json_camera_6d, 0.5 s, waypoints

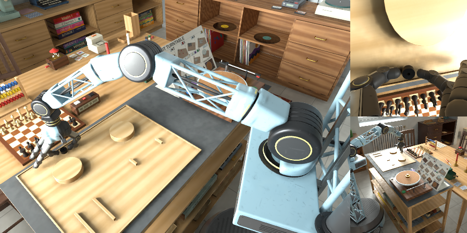R -515 160 1137, -4 77 64, -81 35 -48, 37, tips 0 -31 158, 30 124 157, 0 29 160, -30 124 157. Base. Camera 1709, -1 -74 -67
{"arm": {"position": [-0.515, 0.160, 1.137], "rotation": [0.592, 0.536, -0.602, -0.805, 0.355, -0.475], "gripper": 0.037, "thumb": [0.000, -0.031, 0.158], "index": [0.030, 0.124, 0.157], "middle": [0.000, 0.029, 0.160], "ring": [-0.030, 0.124, 0.157]}, "base": [0.000, 0.000, 0.000]}

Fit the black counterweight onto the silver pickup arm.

{"arm": {"position": [-0.515, 0.161, 1.137], "rotation": [0.592, 0.535, -0.603, -0.805, 0.355, -0.476], "gripper": 0.025, "thumb": [0.000, -0.026, 0.157], "index": [0.030, 0.125, 0.157], "middle": [0.000, 0.022, 0.160], "ring": [-0.030, 0.124, 0.158]}, "base": [0.000, 0.000, 0.000]}
